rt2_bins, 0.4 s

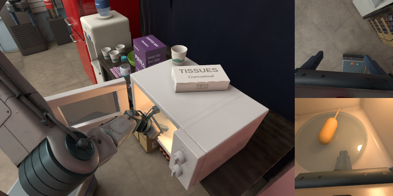R 305 -688 747, 46 -59 -66, -79 -62 0, 0. L 724 240 1009, 0 0 -100, 0 -100 0, 110. Camera -179 -728 1393, 71 17 -69, 22 -98 -2

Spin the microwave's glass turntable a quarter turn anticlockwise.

0 124 106 128 129 128 108 255 128 128 128 128 128 128 0
